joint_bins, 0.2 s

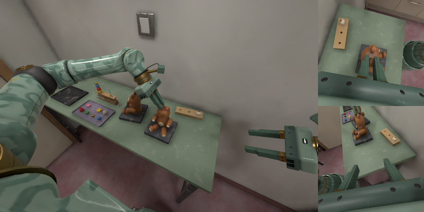R joints 69 66 -64 118 -82 55 -60, 466 -154 158, 15 81 -57, 98 -18 1, 63. L joints 90 58 -79 105 -93 82 -72, 494 185 152, -1 -57 -82, -100 1 0, 11. Torso joints 261. Base. Head 26 45. Camera 172 36 498, 64 31 -71, 44 -90 0

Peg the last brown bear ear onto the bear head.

128 128 128 128 128 128 128 145 128 128 128 129 128 128 128 63 128 128 128 128 128 128
